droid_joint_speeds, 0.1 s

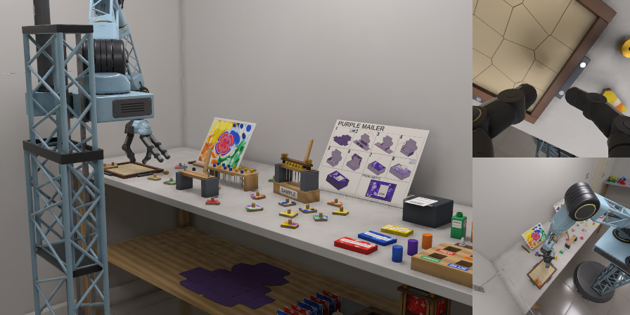R joints -64 56 -15 108 37 21 76, 440 484 75, 0 1 -100, 55 -83 -1, 32, tips 0 -29 176, 30 125 157, 0 26 178, -30 122 160. Torso joints 680. Camera -823 -1824 583, 61 77 -19, 79 -62 0

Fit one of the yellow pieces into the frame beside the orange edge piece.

[0.44, -0.15, 0.22, 0.41, -0.03, -0.39, -0.45, 0.79, 0.000, 0.000, 0.000, 0.000, 0.000, 0.000, 0.000, 0.000, 0.000, 0.000, 0.000, 0.000, 0.000]
